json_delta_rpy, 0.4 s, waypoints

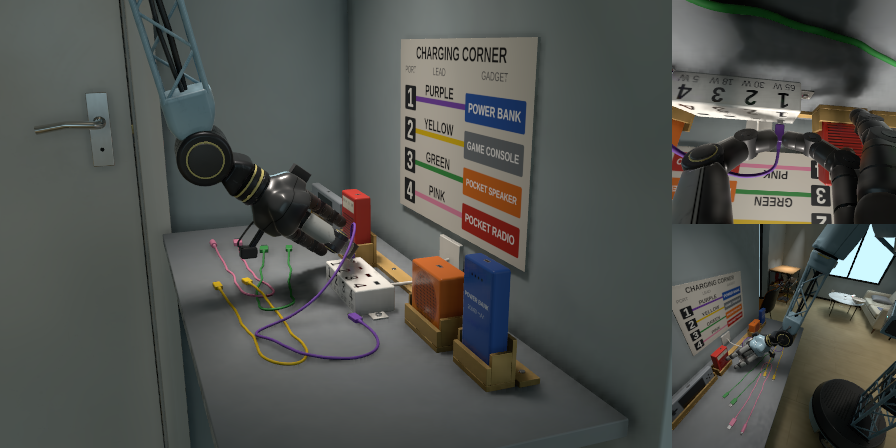R 663 561 65, 71 34 -61, -44 90 -2, 4, tips 0 -20 160, 30 94 176, 0 7 162, -30 94 177. Camera 773 -483 393, -11 96 -27, 99 11 -2

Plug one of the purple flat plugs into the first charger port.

{"arm": {"position": {"x": 1.8, "y": 2.2, "z": -2.0}, "rotation": {"roll": 0.1, "pitch": 0.2, "yaw": 0.1}, "grip": 0.00, "thumb": {"thumb_x": 0.0, "thumb_y": 13.8, "thumb_z": -8.2}, "index": {"index_x": 0.0, "index_y": -0.5, "index_z": 0.3}, "middle": {"middle_x": 0.0, "middle_y": -19.6, "middle_z": -12.7}, "ring": {"ring_x": 0.0, "ring_y": -0.7, "ring_z": -0.1}}}
